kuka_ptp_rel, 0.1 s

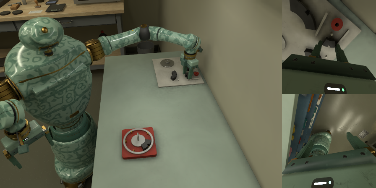R joints 129 62 -90 122 -115 127 -163, 433 -269 130, 0 0 -100, 0 -100 0, 110. L joints 124 74 -108 69 131 -111 98, 518 590 33, 0 0 -100, 92 -39 1, 43. Torso joints 180. Base. Camera 992 -273 748, -53 52 -67, 73 68 -4

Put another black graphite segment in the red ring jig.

L: PTP_REL {A1 0.47, A2 0.00, A3 0.10, A4 0.06, A5 0.31, A6 -0.78, A7 0.46}
L: GRIP(38.5)
